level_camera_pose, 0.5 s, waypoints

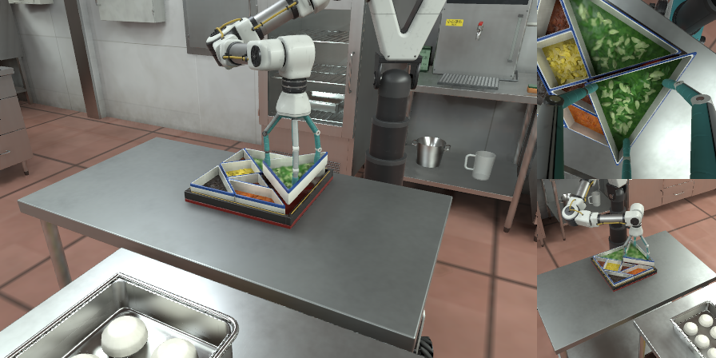R 57 445 986, -1 100 1, 89 1 -46, 146, tips 0 -69 202, 72 41 200, -74 43 199. Base. Camera 531, 0 44 90, 100 1 0
R514611497499600501589501454146t500500500i500500500m500500500 B500500500

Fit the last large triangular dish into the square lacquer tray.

R514618497499600501589501454175t500464490i515530489m504514499
